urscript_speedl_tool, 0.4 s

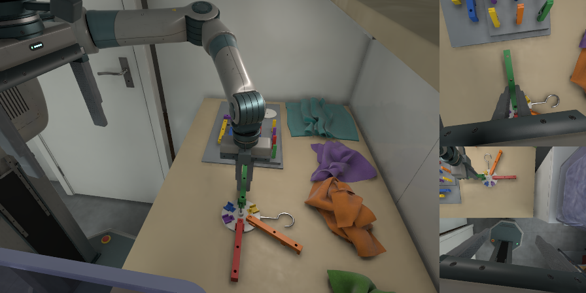R -252 234 322, 0 100 0, -32 0 -95, 128. L 57 542 501, 0 100 -1, 99 0 -14, 15. Base. Camera 592, -2 62 79, 100 3 0

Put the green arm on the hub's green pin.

speedl(in_tool([0.000, 0.000, 0.000, 0.00, 0.00, 0.00]), a=5) # right
rq_move(0) # right
speedl(in_tool([0.003, -0.004, 0.020, 0.00, 0.00, 0.00]), a=5) # left
rq_move(255) # left
set_base([0.000, 0.000, 0.000])
